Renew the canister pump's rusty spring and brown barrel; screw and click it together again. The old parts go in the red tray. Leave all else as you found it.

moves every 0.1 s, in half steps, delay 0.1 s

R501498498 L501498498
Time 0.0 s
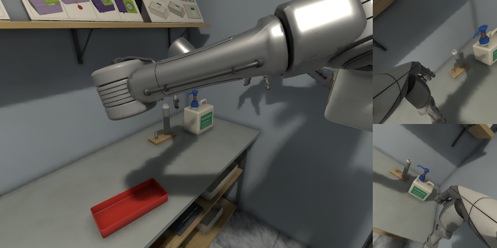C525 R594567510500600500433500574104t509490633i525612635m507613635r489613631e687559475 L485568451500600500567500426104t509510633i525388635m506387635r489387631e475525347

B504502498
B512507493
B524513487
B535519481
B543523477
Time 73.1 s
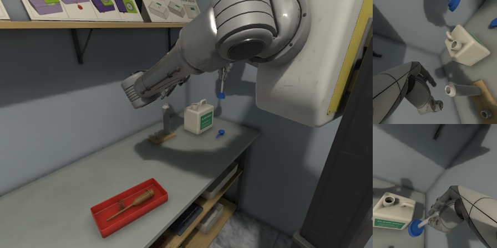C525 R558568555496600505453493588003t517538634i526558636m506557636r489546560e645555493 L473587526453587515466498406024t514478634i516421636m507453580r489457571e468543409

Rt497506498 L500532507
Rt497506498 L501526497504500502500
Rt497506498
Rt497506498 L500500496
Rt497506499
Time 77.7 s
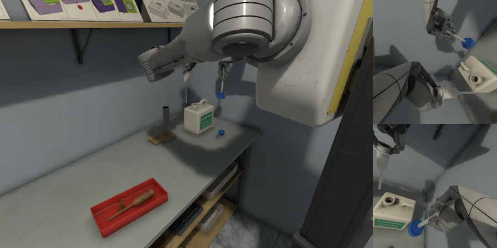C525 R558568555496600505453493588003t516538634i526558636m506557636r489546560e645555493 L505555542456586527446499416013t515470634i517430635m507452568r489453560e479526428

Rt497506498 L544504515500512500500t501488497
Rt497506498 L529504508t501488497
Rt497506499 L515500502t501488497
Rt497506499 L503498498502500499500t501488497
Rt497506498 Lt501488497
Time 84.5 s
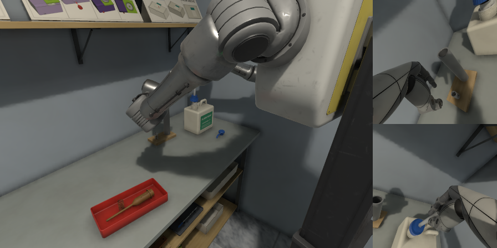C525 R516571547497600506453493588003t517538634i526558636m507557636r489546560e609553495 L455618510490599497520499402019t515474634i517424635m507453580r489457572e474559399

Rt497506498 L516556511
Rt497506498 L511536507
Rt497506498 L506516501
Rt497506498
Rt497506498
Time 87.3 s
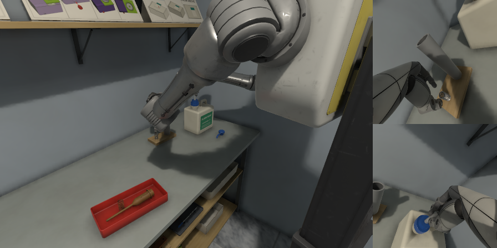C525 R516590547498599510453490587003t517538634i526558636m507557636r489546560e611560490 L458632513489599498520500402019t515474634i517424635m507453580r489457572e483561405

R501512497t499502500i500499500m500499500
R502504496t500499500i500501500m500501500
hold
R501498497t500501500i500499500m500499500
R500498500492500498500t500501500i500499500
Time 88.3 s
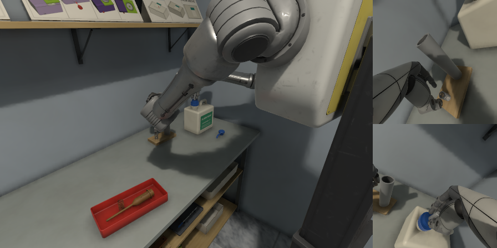C525 R515594547501600500435500576015t516533634i527564635m507564635r489546561e613557493 L458632513489599498520500402019t515474634i517424635m507453580r489457572e483561405

R502494499499410503500t498490500i499511500m500511500r500499506
R502496499499414503500t498489500i500510501m500509501r500500504
R499494498499442503500t498489500i500510500m500509500
R499494498499474503500t499493500i500507500m500507500
R501496497498494501500t500497500r500500501
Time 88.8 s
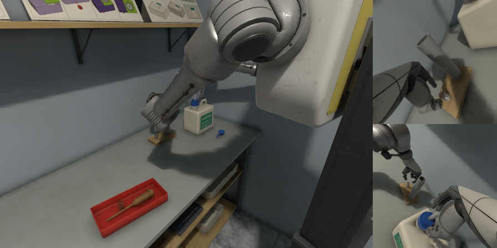C525 R516594547500600501401500514052t513515634i526583635m507583635r489544571e617544502 L458632514489599498520500402019t515474634i517424635m507453580r489457572e483561405

Rt500501500
Rt500502500
hold
hold
hold
R501508497
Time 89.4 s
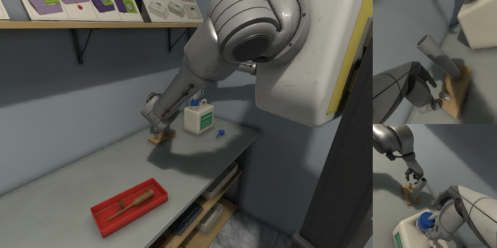C525 R516594548500600500401500511057t513514634i526587635m507587635r489544571e617544502 L458632514489599498520500402019t515474634i517424635m507453580r489457572e483561405

R501524497
R502534496
R500534496
R500528496
R501520497
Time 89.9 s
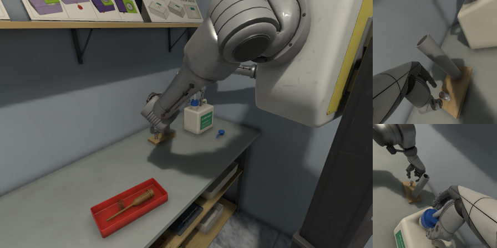C525 R515601547500600500401500511057t513514634i526587635m507587635r489544571e616546501 L458632514489599498520500402019t515474634i517424635m507453580r489457572e483561405

R503510498
hold
hold
hold
R500496496500496500500t500501500i500499500m500499500 L502512496
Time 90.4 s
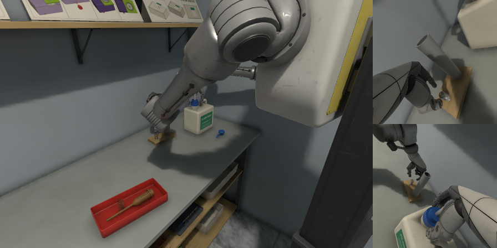C525 R516603548500600500401500511057t513514634i526587635m507587635r489544571e615547500 L458632513489599498520500402019t515474634i517424635m507453580r489457572e483561405

R500496496500494500500t501505500i500495500m500496500 L502526496
Rm500492500 L502530496
Rt501505500i500495500m500495500 L501528497
R501498497t501504500i500495500m500495500 L501522497t501496500i500504500
Rm500501500 L502514496i500507500
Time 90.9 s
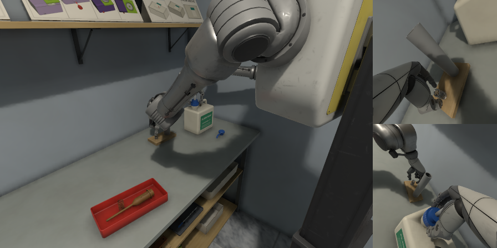C525 R516603547500600500400500509047t513519634i526582635m507581635r489544571e615547500 L458639513489599497520500402019t515474634i517424635m507453580r489457572e486561408

Rt501515498i499494499m500493498r500500499 L501506494i499504500
R501498497500506500500t503531492i498486497m500485495r500500497 Lt500497500i499504500
R501498497500544500500t505543484i497479494m499478492 Li500504500
R500498496502584499500t504542485m499480493r500500497 Lt500497500
R500498496502606499500t504542485i498477494m499478493r500500497 Lt500497500i500502500
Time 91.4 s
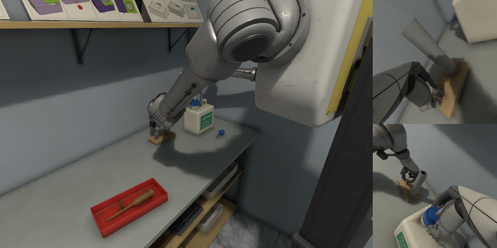C525 R516603547500600499404501529041t514522634i526580635m507580635r489544569e616549499 L458641513489599498520500402010t515469634i516432635m507453580r489457572e488561409

R500498496503614501500t504538487i498479495m500479494r500500497 L500494496t501488497i502513496m500500499r500500498
R500498496503614501500t503533489i498482496m500482495r500500497 L501478497t503475491i505526489m500500497r500500497
R500498496502614499500t502527493i497486497m500486496r500501497 L500456496t503469487i506532485m500500496r500500497
R500498496502614499500t501520495i498489498m499489497r500501497 L496430490t502473489i503528487r500500497
R500498496502616499500t500515497i499492499m499492498r500501497e379484460 L492412486t503475490i501527488m500500497r500500497e449488471
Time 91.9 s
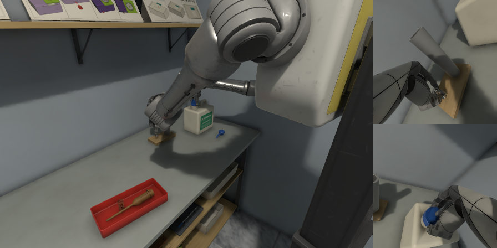C525 R516603547499600499475501597042t514522634i526580635m507580635r489544564e605563485 L458635513489599498520500402005t516465633i520435635m507453577r489457569e485561407

R500498496501616497500t500513497i499493499m500493498 L487396482t502477491i502524490m500500497r500500497
R500498496501612497500t500511498i499494499m500494498 L485390479499500498500t502480493i503521492m500500497r500500497
R501498494502584496500t500505500i500498500m500498500 L488390472t501483495i503518494m500500497r500499497
R501498494502552496500t500501500i500501500m500500501r500500501 L494390468t501486496i503516495m500500497r500499497
R503498493501526497500t500501500i500501500m500501500 L511396458499506498500t501488497i502513496m500500497r500499497
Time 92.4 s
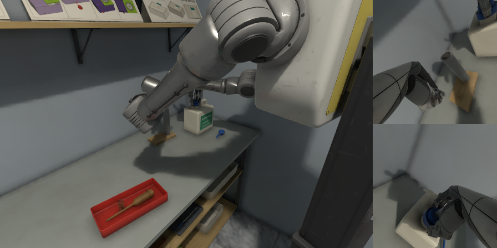C525 R515603548499600501560500580044t514520634i526580635m507580635r489545561e576555476 L454608508489599498520501402006t516466634i517435635m507453572r489456564e471558397

R502498496499506498500t500500499i500501500 L528404447499514498500t501490497i502510497m500500497r500499498
R503498498497462499500t500499500i500501500m500500499 L547418435497520499500t501492498i501507498m500499497e457482454
R503498498500416500500t500497500i500502500m500502500e594556522 L560430430497526499500t501494498i501506498r500498499
R505498497501392502500t499494500i499505500m500505500r500499502 L571442428497528499500m500499499
R506498499498386501500t499496500m500505500r500499505 L577450426497528499500
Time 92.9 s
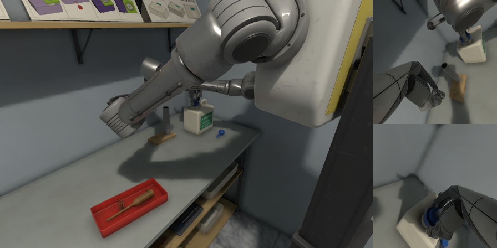C525 R515603547501600500532499595050t513518634i526583636m507584635r489545562e581558477 L464586492489599501505501400008t516467634i517434635m507452568r489454561e460555383

R504498500498386501500i499502500m500503500r500499506e610516540 L577454426496526498500t501489497i501510497
R503498501499388503500m500499500r500499506 L575456427496526498500t502483495i502516494
R502498499499388503500t500501500i500499500 L568458432498524497500t502480494i503519493
R502498499499388503500r500500502 L561464439498522497500t502480494i503520493
R503496501498388504500r500500501 L547472454496516498500t502481494i503519493
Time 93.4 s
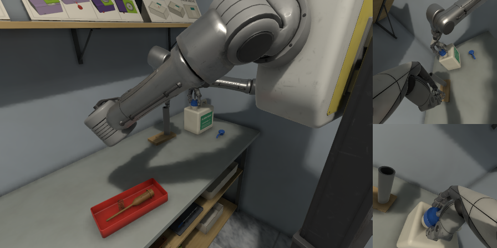C525 R515604547502600501435500576055t513515634i525586636m507586635r489543570e609562487 L483575474489599503482501402006t516466633i517435635m507452568r489453560e455554371

R503494501497390502500t500501500i500499500m500499500 L534478467497512499500t502483495i503518494
R502492503498416504500t501505500i500495500m500495500 L520488483t502486496i503515495
R501492502498448504500 Lt501488497i502513496
R501494497498474504500t501504500i500495500m500495500 L502498496t501490497i502511496
R501494497t500499500i500498500m500499500 Lt501491498i501510497
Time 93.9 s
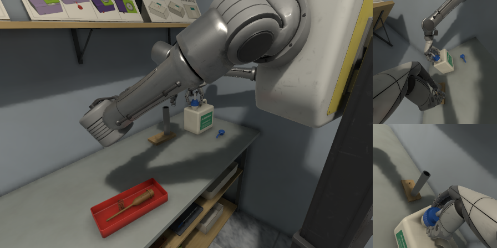C525 R515604547500600501401500513047t513519634i525582636m507582635r489543571e616548500 L488571469489599503475500403007t516466634i517434635m507452568r489453560e453553368

R502496499t501515498i499493499m500493498r500500499 Lt501492498i501508498
R502498499499506498500t503532492i499486497m500486495r500500497 Lt501492498
R502498499499540498500t505544484i498479494m499479492 Lt501492498
R502498499500580500500t504542485r500500497 Lt501494499i501506498
R501498497500604500500t504541486i497479494m499479493r500500497 Lt501495499i501505498m500500501
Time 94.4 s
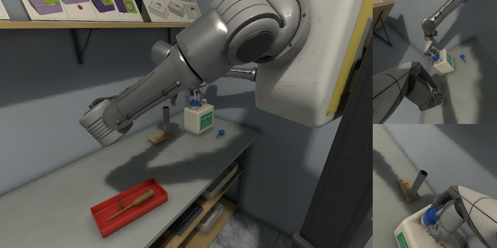C525 R516604547500600500405501530041t514522634i526579635m506580635r489543568e616549499 L489571469490599503475500403007t516467634i517434636m507452568r489453560e453553368

R501498497503612501500t503537488i497480495m500480494r500500497 Lt501496499m500500502r500501501
R501498497503614501500t503532490i498483496m501483495r500500497 Lt501495499r500501502
R501498497502616499500t502526493i499487497m501487496r500501497 Lt501491498i501509498
R501498497502616499500t501519496i499490498m500490497r500501497e390506455 Lt502486496i502513496
R501498497501616497500t500515497i498492499m500492498r500501497 Lt502485495i502515495m500500499r500499499
